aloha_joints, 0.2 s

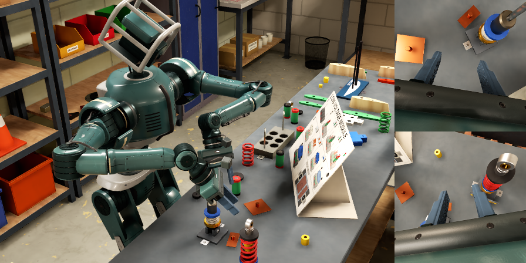R joints 116 63 -113 108 -88 49 15, 540 -237 221, 53 33 -78, 52 -85 -1, 41. L joints 84 20 -90 122 -123 78 65, 386 -48 130, 39 -32 -86, -63 -78 0, 64. Torso joints 440. Base. Camera 1084 -1223 1067, -49 73 -48, 84 54 -3
[1.465, 0.348, -1.567, 2.124, -2.144, 1.358, 1.142, 0.58, 2.021, 1.093, -1.976, 1.888, -1.538, 0.847, 0.264, 0.38, 0.440, 0.000, 0.000, 0.000]

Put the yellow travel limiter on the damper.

[1.486, 0.562, -1.538, 2.204, -2.014, 1.282, 0.907, 0.58, 1.967, 0.971, -2.010, 1.877, -1.627, 0.729, 0.372, 0.38, 0.441, 0.000, 0.000, 0.000]
